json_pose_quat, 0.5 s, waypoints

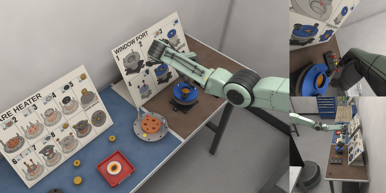R 712 55 1017, -49 -27 -83, 48 -88 0, 24, tips 20 26 149, 20 85 150, 8 53 90, -13 48 80. Camera 90 686 1899, 55 -34 -76, -53 -85 0
{"arm": {"position": [0.712, 0.055, 1.017], "rotation": [0.071, 0.927, 0.235, -0.284], "gripper": 0.024, "thumb": [0.020, 0.026, 0.149], "index": [0.020, 0.085, 0.150], "middle": [0.008, 0.053, 0.090], "ring": [-0.013, 0.048, 0.080]}}

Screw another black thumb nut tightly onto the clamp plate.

{"arm": {"position": [0.712, 0.055, 1.003], "gripper": 0.023, "thumb": [0.020, 0.027, 0.149], "index": [0.020, 0.086, 0.150], "middle": [0.008, 0.053, 0.089], "ring": [-0.013, 0.049, 0.080]}}
